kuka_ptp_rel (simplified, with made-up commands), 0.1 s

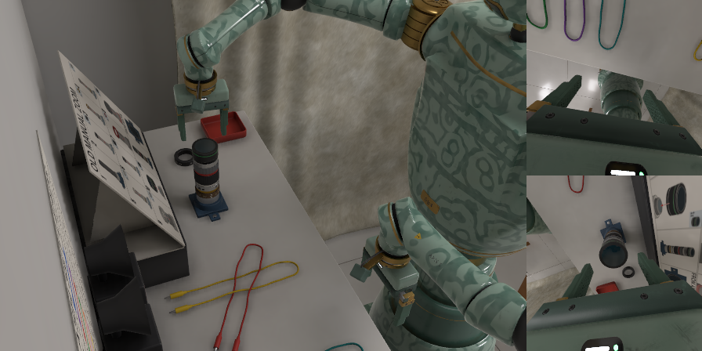R joints 102 49 -102 81 126 -100 162, 539 -337 1033, 0 0 -100, 99 -17 0, 80. L joints 76 40 -94 124 100 -102 118, 342 136 918, 0 0 -100, 0 -100 0, 110. Torso joints 373. Base. Camera 849 671 1874, -31 -67 -68, -92 40 2

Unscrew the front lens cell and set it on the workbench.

R: PTP_REL {A1 -1.35, A2 0.00, A3 0.08, A4 -0.56, A5 -0.75, A6 1.36, A7 -0.62}
R: GRIP(80.0)
